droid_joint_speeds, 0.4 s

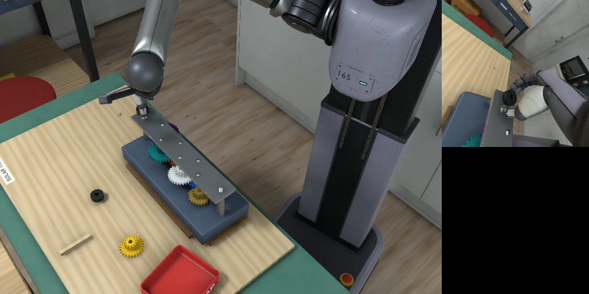R joints 135 56 30 100 -83 -102 157, 413 -368 1014, 0 0 -100, -63 -77 0, 35, tips 13 15 104, 20 63 105, 5 63 105, -8 34 55. Torso joints 814. Base. Camera 928 239 1730, -54 -40 -74, -60 80 1

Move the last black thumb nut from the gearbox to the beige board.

[0.02, -0.04, -0.05, 0.00, 0.03, 0.04, 0.00, 0.69, -0.001, 0.013, 0.000, 0.000, -0.013, 0.000, 0.000, -0.013, 0.000, 0.000, 0.000, 0.000, 0.003, 0.000, 0.000, 0.000]
